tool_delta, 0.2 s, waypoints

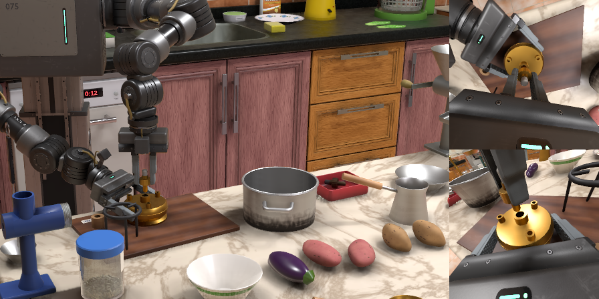R -187 720 1639, 83 32 -46, -49 0 -87, 105. L -183 647 1638, 0 100 0, 100 0 0, 26. Camera 759, 0 33 94, 100 -1 0

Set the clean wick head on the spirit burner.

R500500500500500500490 L500501500500500467475
